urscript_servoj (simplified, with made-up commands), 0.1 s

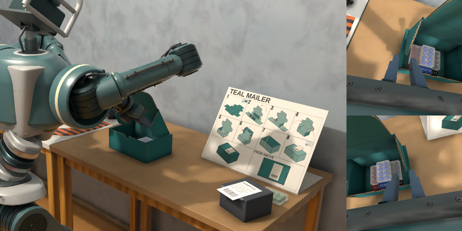R joints 111 27 -121 138 -137 83 -57, 415 -99 160, 73 -2 -68, -4 -100 -1, 22. L joints 109 32 -122 138 38 -78 119, 421 105 155, 73 -4 -69, -1 -100 5, 22. Torso joints 317. Base. Camera -687 -1159 684, 73 61 -31, 65 -76 4
right: servoj([1.9394, 0.4660, -2.1152, 2.4043, -2.3881, 1.4493, -0.9923])
right: rq_move(204)
left: servoj([1.9103, 0.5637, -2.1299, 2.4147, 0.6668, -1.3691, 2.0780])
left: rq_move(203)
set_torso([0.317])
set_base([0.000, 0.000, 0.0000])

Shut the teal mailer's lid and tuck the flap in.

right: servoj([1.9927, 0.5028, -1.9996, 2.4332, -2.1333, 1.4225, -1.0228])
right: rq_move(167)
left: servoj([1.9435, 0.8629, -2.1604, 2.4635, 0.7389, -1.1406, 2.0304])
left: rq_move(192)
set_base([0.000, 0.000, 0.0001])
